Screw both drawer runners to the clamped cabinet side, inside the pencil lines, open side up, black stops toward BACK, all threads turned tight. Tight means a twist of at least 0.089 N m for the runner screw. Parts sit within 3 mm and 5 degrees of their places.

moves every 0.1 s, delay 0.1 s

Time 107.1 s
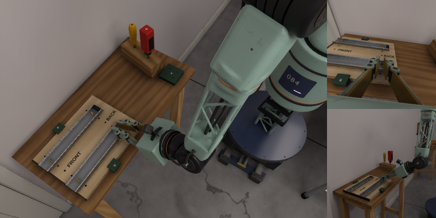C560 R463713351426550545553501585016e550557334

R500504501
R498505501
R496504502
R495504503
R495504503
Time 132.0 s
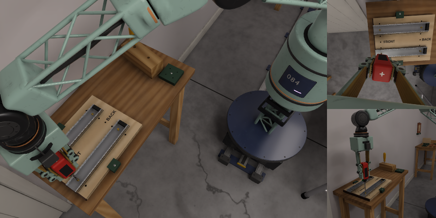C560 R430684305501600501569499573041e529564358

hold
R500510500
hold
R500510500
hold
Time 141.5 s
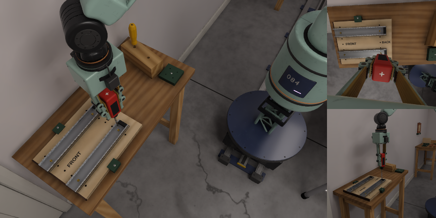C560 R460678355499600500568500574041e547522386

R516467546
R518471553
R519476556501501499500
R520480557
R520484557
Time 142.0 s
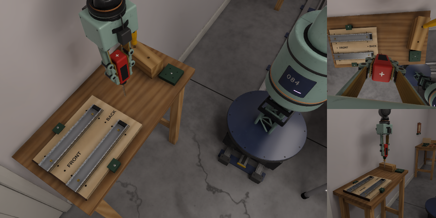C560 R469663380499600498568502573041e559507402

R520488558
R520491559
R521495560
R520499559502501499500
R519505557
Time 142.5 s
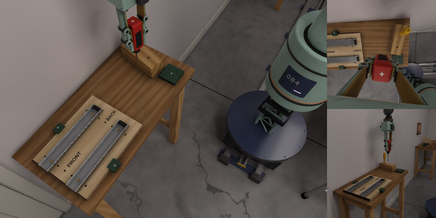C560 R479658409499600498568502573041e568498418

R518510553
R515516542
R510519530
R505519516
R502514506
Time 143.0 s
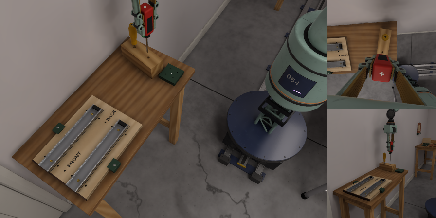C560 R486665431500600499569501572041e570497430

R501508501
R500503500
hold
hold
R500503499
R500508498
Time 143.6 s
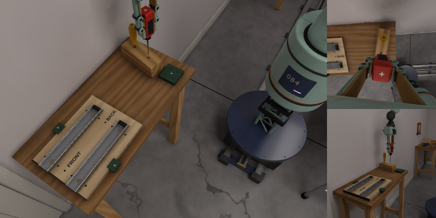C560 R486668432500600500569500573041e567498430

R499510498
R500509499
R500508500
R500510500
R500514500
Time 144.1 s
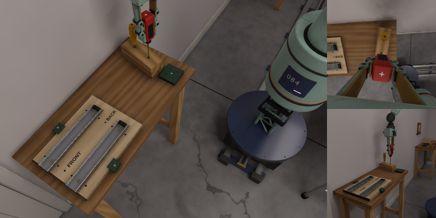C560 R486673431500600500569500572041e564500430

R500519500
R500522500
R500522500
R501520500
R500517500
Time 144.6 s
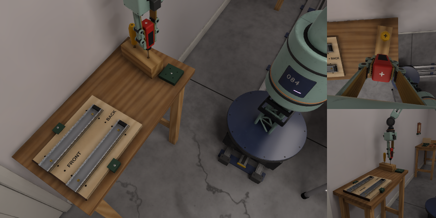C560 R486683431500600500569500572041e558505430

R500511500
R500507500
R501503500
hold
hold
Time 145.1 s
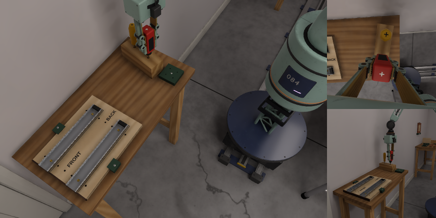C560 R486689431500600500569500572041e554508430

hold
R500500500500500499523
hold
hold
R500499500
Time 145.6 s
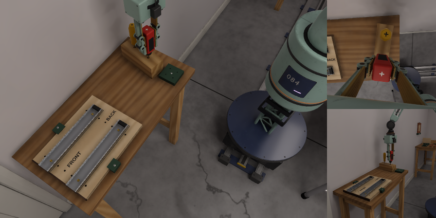C560 R486689431500600500569499572054e554508430

hold
hold
hold
hold
R500492500
R500483500
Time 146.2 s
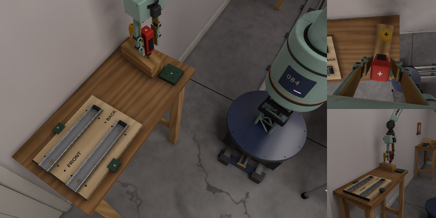C560 R486689431500600500569499572064e554508430

R500472500
R500468500
R500466500
R500466500
R499466500
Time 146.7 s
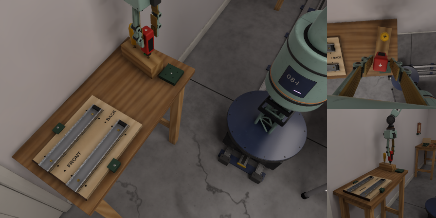C560 R486676431500600500569500572064e563501430

R501465500
R506465500
R513466500
R529466500
R543469500
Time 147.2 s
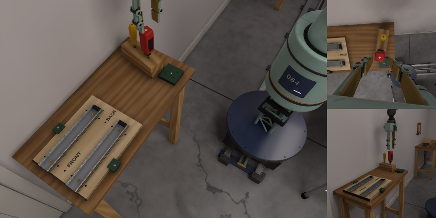C560 R488658431500600500569500572064e575493429

R545475500
R534483500
R517493500
R506498500
hold
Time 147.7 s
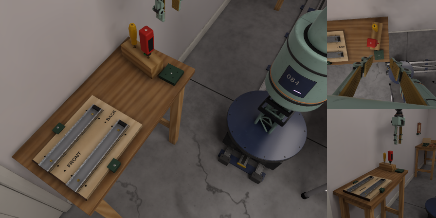C560 R506646431499600500569501572064e595483429

hold
hold
hold
hold
hold
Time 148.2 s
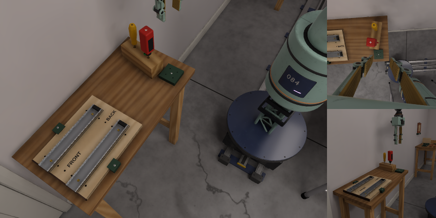C560 R506647431500600500569499572064e594484429

hold
hold
hold
hold
hold
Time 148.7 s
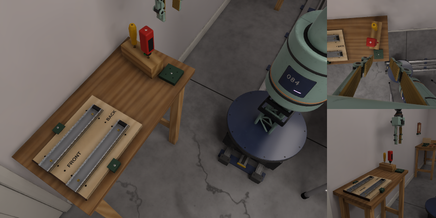C560 R506647431500600500569499572064e594484429

hold
hold
hold
hold
hold
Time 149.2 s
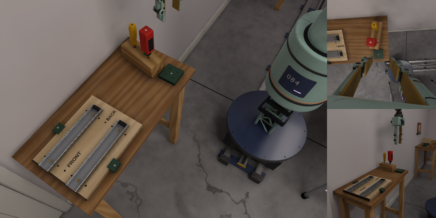C560 R506647431500600500569499572064e594484429

done
